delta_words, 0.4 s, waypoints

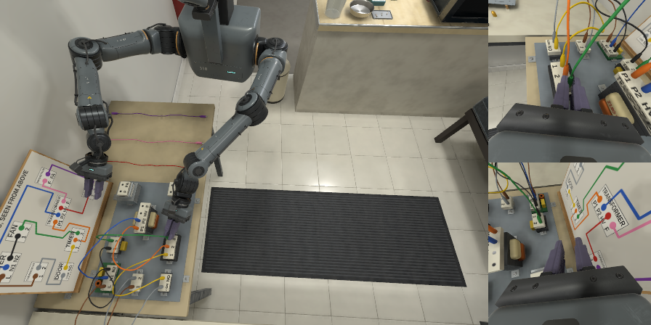R -560 828 277, -27 66 -70, -96 -21 18, 23. L -287 912 146, -35 50 -79, -92 0 40, 10. Base. Camera 986, -1 90 44, 100 1 0

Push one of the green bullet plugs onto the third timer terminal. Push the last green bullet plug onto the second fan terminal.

R away 1 L right 1 down 19 away 6 tipaway 1 tipright 1 close 10 B500500500
